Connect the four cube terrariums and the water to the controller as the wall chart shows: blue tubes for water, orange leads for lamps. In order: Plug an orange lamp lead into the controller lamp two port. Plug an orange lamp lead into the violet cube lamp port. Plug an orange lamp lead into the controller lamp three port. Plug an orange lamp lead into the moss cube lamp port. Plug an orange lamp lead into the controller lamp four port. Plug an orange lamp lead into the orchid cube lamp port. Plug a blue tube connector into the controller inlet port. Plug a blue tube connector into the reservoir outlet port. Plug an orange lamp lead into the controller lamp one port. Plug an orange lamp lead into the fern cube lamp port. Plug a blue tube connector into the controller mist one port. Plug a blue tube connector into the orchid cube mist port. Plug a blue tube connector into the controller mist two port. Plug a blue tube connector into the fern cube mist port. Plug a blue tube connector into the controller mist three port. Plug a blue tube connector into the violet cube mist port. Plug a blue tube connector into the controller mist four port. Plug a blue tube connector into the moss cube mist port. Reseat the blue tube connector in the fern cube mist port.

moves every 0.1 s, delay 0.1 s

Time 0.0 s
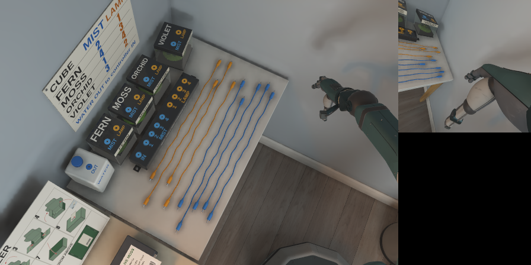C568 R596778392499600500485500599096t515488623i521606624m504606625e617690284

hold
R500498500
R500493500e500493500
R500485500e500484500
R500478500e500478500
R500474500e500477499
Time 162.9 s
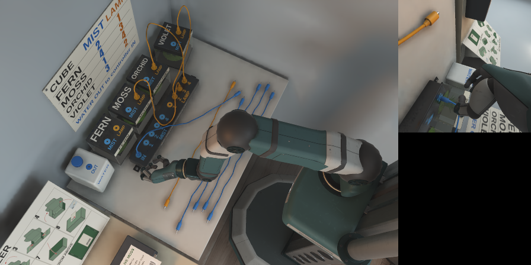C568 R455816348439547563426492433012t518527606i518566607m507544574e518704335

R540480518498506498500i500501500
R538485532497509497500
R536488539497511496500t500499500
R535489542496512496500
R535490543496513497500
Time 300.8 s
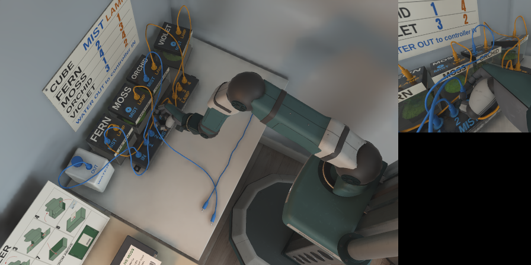C568 R455824391422559479474500597002t518534607i518557609m507545562e525710364

hold
hold
hold
hold
hold
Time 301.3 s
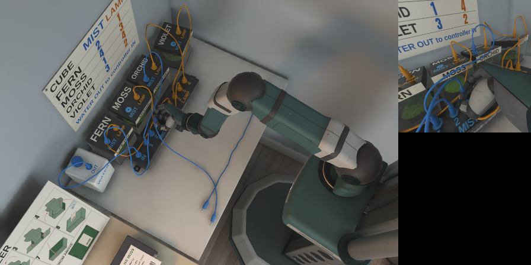C568 R455824391422559479474500597002t518534607i519557609m507545562e525710364

hold
R501505500502499502500
R501509501505499503500
R501509501
R501506500
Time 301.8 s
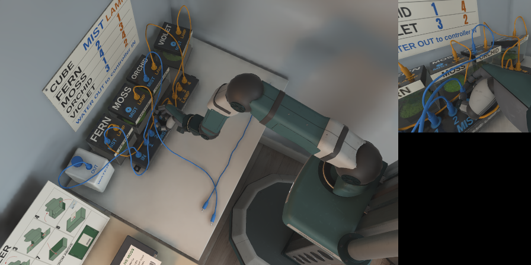C568 R455825391421558480473496596002t518534607i519557609m507545562e525713365

R500504500
R500504500
R500505500
R500506500t501510495i501490494
Rt500512494i501488493
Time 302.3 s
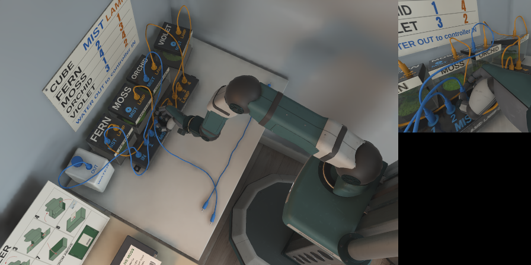C568 R456828391421558481473495596002t518534606i519557609m507545562e524716365

Rt501513493i502487492
Rt501515492i503486491
Rt501516491i504484490
Rt501517490i504484489
hold
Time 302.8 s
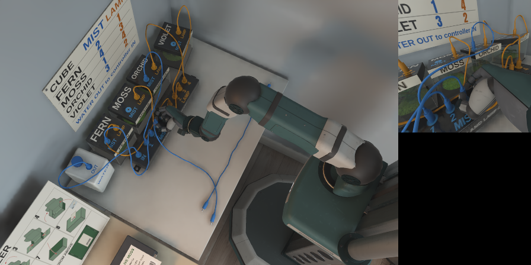C568 R456828392420557481473495596002t519534607i518557609m507545562e524717365

Rt501518489i504483488
R501504499t501519489i504482488
R501507499i504481487
R500508499
R500508499
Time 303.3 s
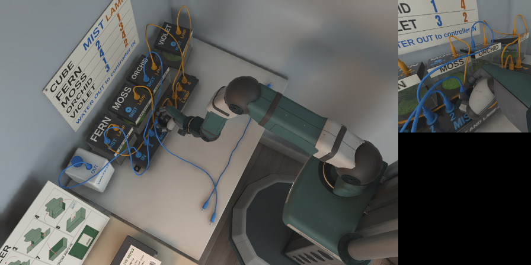C568 R456829392420557481473495596002t519534607i519557609m507545562e524717365

R500509499
R501510499
R501510499
R501511499
R500510499
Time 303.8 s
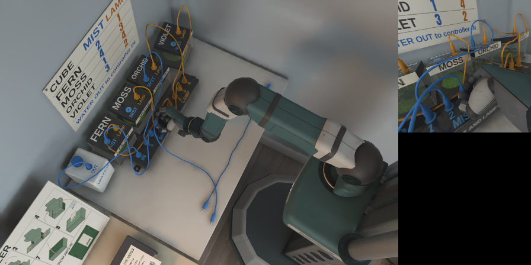C568 R456831392420557481473494596002t520534607i519557608m507545562e524719366

R500509498
hold
hold
hold
hold
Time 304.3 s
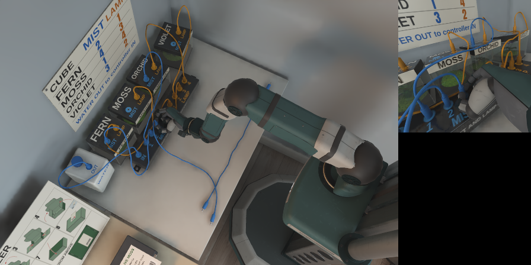C568 R456832392420557481473494596002t520534607i519557608m507545562e524720366

R501507499
R501508499
R500509499
R500510498
hold
hold
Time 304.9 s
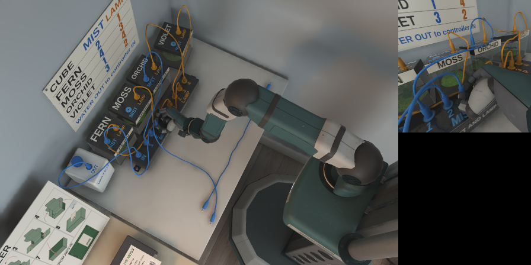C568 R456832392420557481473494596002t521534607i519557608m507545562e524721366

hold
hold
R500503499
R500500499
R500498499
R500497499
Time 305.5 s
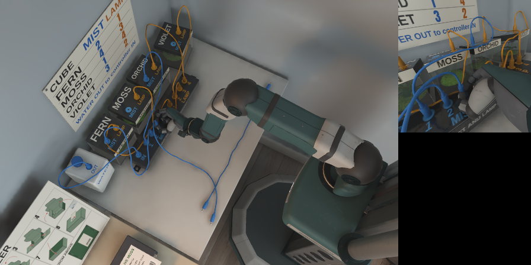C568 R456833392420558481473495596002t520534607i519557609m507545562e524720366

R500497499
hold
Rt502520488
hold
hold
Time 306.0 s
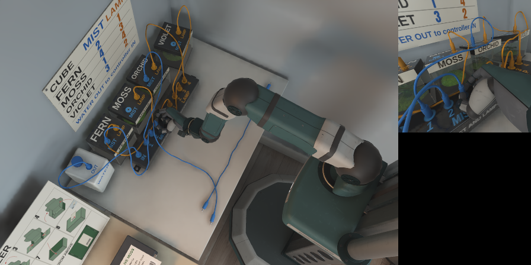C568 R456832391421558481473495596002t518535607i519557609m507545562e524720365

hold
Rt501517490i503483488m500500501
R500498500t500508496i501493494m500499505
Rt499496499i499506497m500497508
Rt499492500i498510498m500499507
Rt500490501i499512499
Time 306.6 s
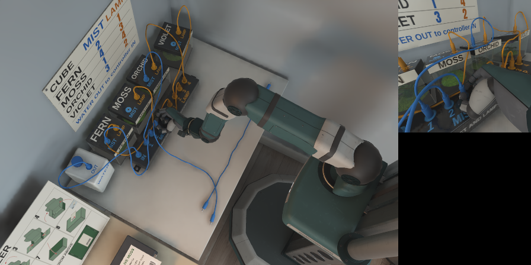C568 R456832391420557481473495596002t518534606i518560607m507543568e524719365

R501500500i499509500m500501505
Rt500497500i499506500
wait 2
Ri500500501
Ri500499501
Ri500498501
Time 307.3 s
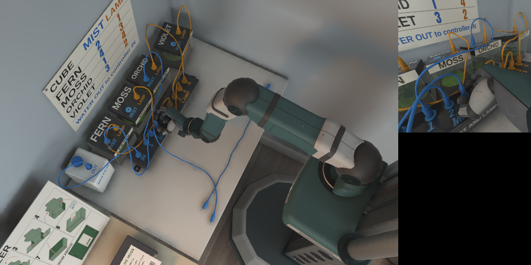C568 R456831391421558481473495596017t517525607i517571608m507544574e524719365

R500499500t500505500i500496500
R498497500498501499500t500504500i501495500
R496494500495501499500i501495500
R497495500i501495500
Rt500501500i500495500
Rt500502500i500495500
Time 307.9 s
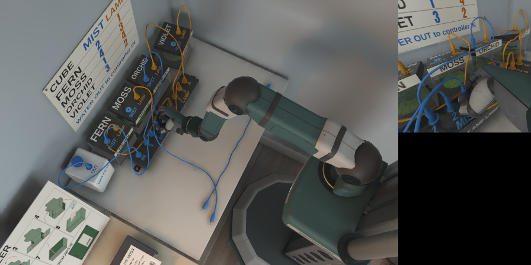C568 R455830391421558479474499597010t517529607i518564608m507544574e524717365

R500500500500500500500t500503500i500495500
Rt500503500i501495500
Rt501503500i501495500
Rt500503499i500499499
Rt500501498i500497498
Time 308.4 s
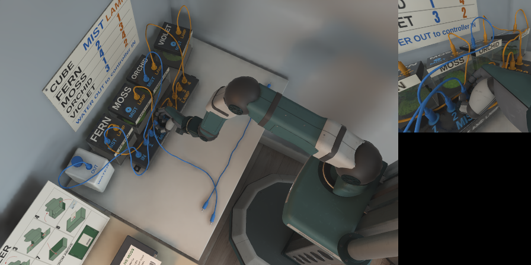C568 R455830391421558479474500597003t517533607i519558609m507544574e524717365

Rt501508496i502491495m500500498
Rt502513493i503485492m500500497
Rt502515492i503485491m500500497
Ri503484490m500500497
Rt502515492i503484490m500500497
